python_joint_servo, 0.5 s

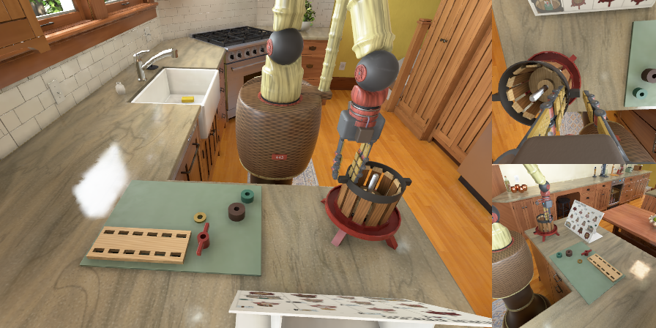R joints -18 2 38 105 1 34 19, 490 145 209, 0 2 -100, -4 -100 -2, 38. Torso joints 413. Base. Camera 1028 -127 653, -79 -1 -62, -2 100 1
arm.servo_j([-0.317, 0.027, 0.663, 1.829, 0.018, 0.594, 0.339])
arm.gripper.move(0.038)
torso.move(0.413)
base.move(0.000, 0.000, 0.000)

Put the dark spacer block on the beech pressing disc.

arm.servo_j([-0.198, -0.041, 0.642, 1.873, 0.027, 0.641, 0.213])
arm.gripper.move(0.074)
